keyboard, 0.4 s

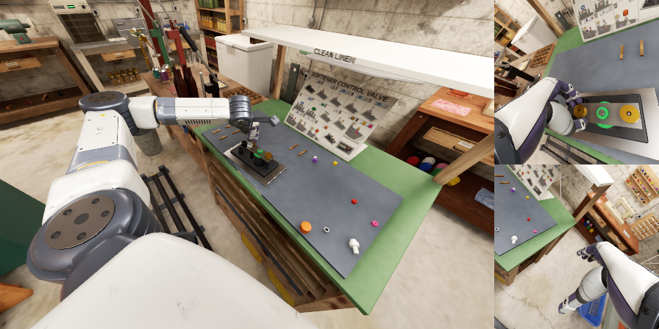R 420 207 -97, 0 100 0, 60 0 80, 96, tips 15 -12 123, 21 106 124, 4 106 125, -13 107 122, -28 104 102. L 20 438 531, 0 100 -1, -26 0 -97, 28, tips 15 -25 124, 23 -68 125, 6 -69 126, -10 -41 64, -21 -39 59. Base. Head 37 47. Camera 1402, 0 73 68, 100 0 0

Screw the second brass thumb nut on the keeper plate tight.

L> a1 q47 x1 ring 0 1 2
